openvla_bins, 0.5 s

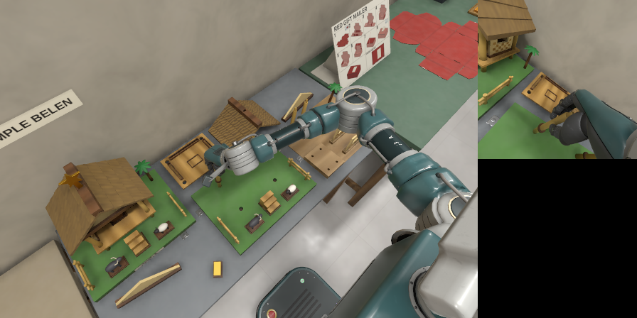R -74 39 862, -1 51 86, -66 -64 38, 6, tips 15 35 124, 24 57 126, 6 56 125, -10 42 58, -21 39 54. Base. Camera 897, -2 -51 -86

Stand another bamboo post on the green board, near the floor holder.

128 131 133 128 128 128 0 128 128 128 128 128 128 128 128 128 128 128 128 128 128 128 128 128 128
